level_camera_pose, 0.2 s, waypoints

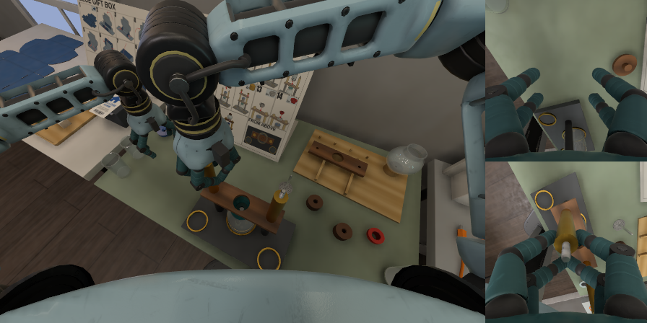R -56 317 172, 0 100 -1, 75 0 66, 18, tips 19 -17 130, 19 17 131, -19 5 127, -19 -4 126. L -239 445 341, 0 100 0, 71 0 71, 62, tips 19 39 131, 19 -39 131, -19 -39 131, -19 39 131. Base. Head 0 58. Camera 1336, 0 85 53, 100 0 0
R486579293500600499575500566018t500500500i500500500m500500500r500500500 L440611335500600500571500571062t500500500i500500500m500500500r500500500 B500500500 E500500

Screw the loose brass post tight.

R483579292500600499600500504003t500530484i500456468m500469475r500530476 E499499
